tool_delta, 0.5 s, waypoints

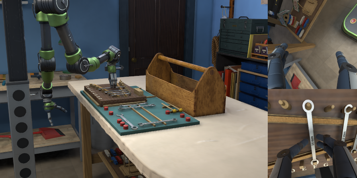R -147 489 2135, 5 99 -9, 35 -10 -93, 21, tips 0 -20 145, 12 19 147, -12 19 147. L -573 783 2322, 49 84 22, -52 49 -70, 126, tips 0 75 145, 12 -74 147, -12 -74 147. Base. Camera 1528, 0 23 97, 100 0 0

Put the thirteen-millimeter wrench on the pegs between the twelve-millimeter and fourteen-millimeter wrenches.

R515557476490515432500t500501500i500500500m500500499 L501500500500500500500 B500500500
